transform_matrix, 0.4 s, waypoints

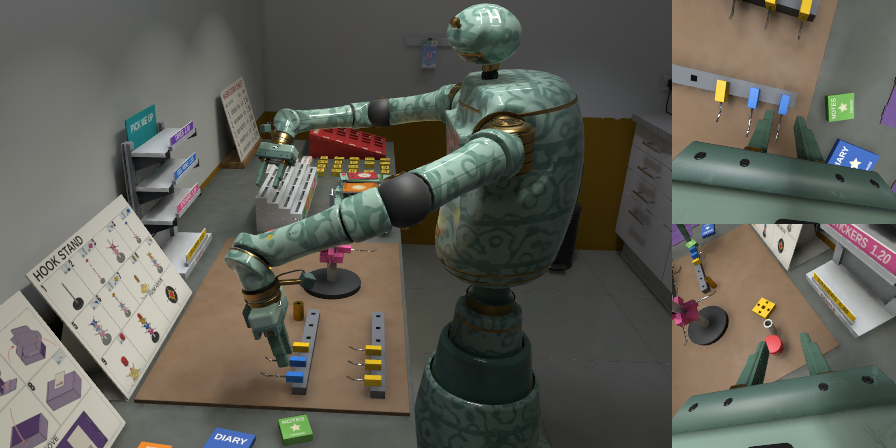R 621 -226 996, 23 67 -71, 95 -32 0, 45. L 479 463 888, -26 1 -96, 1 100 1, 30. Base. Camera 327 1412 1549, 5 -92 -38, -100 -6 0
right matrix: 0.229 0.947 0.225 0.621 0.667 -0.321 0.672 -0.226 0.709 -0.003 -0.705 0.996; gripper: 0.045
left matrix: -0.965 0.011 -0.264 0.479 0.009 1.000 0.009 0.463 0.264 0.006 -0.965 0.888; gripper: 0.030
base: 0.000 0.000 0.000

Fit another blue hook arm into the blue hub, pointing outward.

right matrix: 0.229 0.947 0.225 0.621 0.667 -0.321 0.672 -0.226 0.709 -0.004 -0.705 0.996
left matrix: -0.966 0.011 -0.259 0.467 0.011 1.000 0.004 0.461 0.259 0.001 -0.966 0.843
base: 0.000 0.000 -0.001
